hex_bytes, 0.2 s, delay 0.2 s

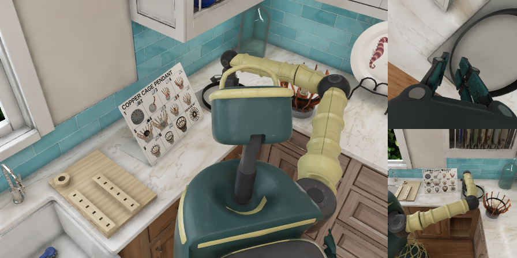R 177 1058 1404, 1 100 -1, 23 1 97, 26. Base. Camera 1143, 1 66 75, 100 -1 0

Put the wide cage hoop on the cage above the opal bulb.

80A7F88297FF7F67F6C3C800800800
